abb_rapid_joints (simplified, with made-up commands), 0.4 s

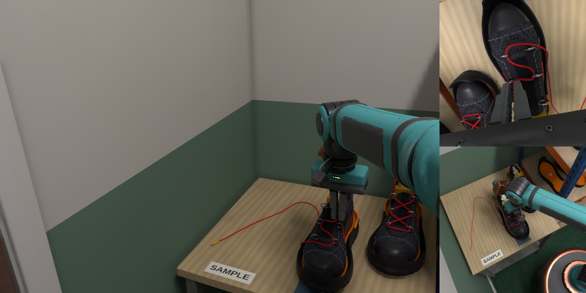R joints -39 -3 104 -2 76 32, 513 351 137, 7 0 -100, -13 99 0, 5. Camera -238 77 615, 73 58 -36, 61 -79 -7
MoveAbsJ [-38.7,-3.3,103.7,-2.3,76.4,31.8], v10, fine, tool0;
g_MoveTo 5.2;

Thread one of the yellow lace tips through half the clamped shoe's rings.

MoveAbsJ [-38.6,-3.6,104.4,-2.9,74.7,30.7], v20, fine, tool0;
g_MoveTo 0.2;
